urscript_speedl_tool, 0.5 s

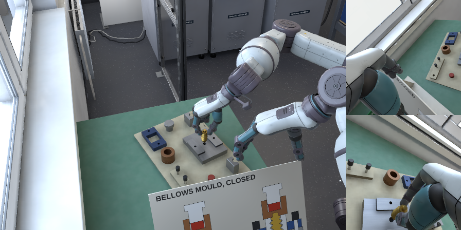R 80 902 949, -7 100 0, -100 -7 0, 4, tips 21 40 153, 24 75 154, 9 55 78. L 213 655 604, 0 100 0, 99 0 -14, 119, tips 21 14 152, 30 -130 154, 6 -130 154. Camera 998, -3 65 76, 100 4 0

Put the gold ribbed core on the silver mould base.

speedl(in_tool([-0.002, -0.001, 0.007, 0.03, 0.00, 0.00]), a=5) # right
rq_move(255) # right
set_thumb([0.000, 0.000, 0.000]) # right
set_index([0.000, 0.000, 0.000]) # right
set_middle([0.000, 0.000, 0.000]) # right
speedl(in_tool([0.000, 0.000, 0.000, 0.00, 0.00, 0.00]), a=5) # left
rq_move(0) # left
set_thumb([0.000, 0.000, 0.000]) # left
set_index([0.000, 0.000, 0.000]) # left
set_middle([0.000, 0.000, 0.000]) # left
